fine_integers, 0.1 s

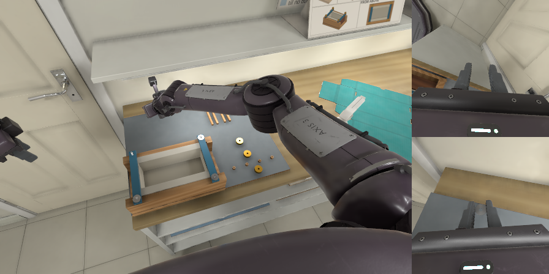R 750 23 54, 68 24 -69, 33 -94 0, 20. L 527 361 200, 17 0 -99, 85 51 14, 32. Base. Head -16 54. Camera 128 -18 656, 56 -16 -81, -28 -96 0
74950,2314,5432,-27390,-4626,-11636,1982,52745,36059,19981,14860,25969,1191,3162,0,0,0,-2801,9388

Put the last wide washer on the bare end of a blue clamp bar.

74232,2440,6020,-26606,-4369,-12666,1848,52760,36060,19970,14861,25972,1201,3162,2,-4,1,-2800,9385
